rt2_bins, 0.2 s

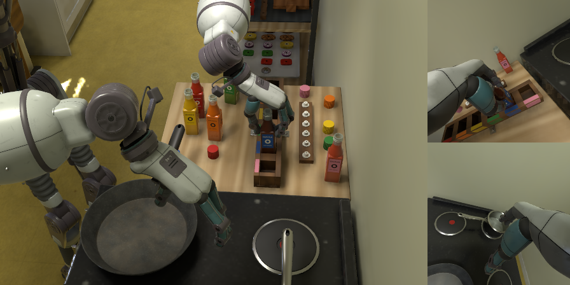R 806 -245 323, 0 0 -100, 100 0 0, 119, tips 21 -14 152, 30 130 154, 6 130 155. L 712 215 119, 4 -2 -100, -89 -45 -3, 35, tips 22 -31 153, 34 -86 155, 9 -86 154. Base. Camera 1191 -673 1084, -42 56 -71, 83 55 -5

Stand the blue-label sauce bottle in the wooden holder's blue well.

0 128 128 128 128 128 128 0 128 128 128 128 128 128 128 128 128 131 127 121 129 132 128 213 128 128 128 128 128 128 128 128 128 128 128 128
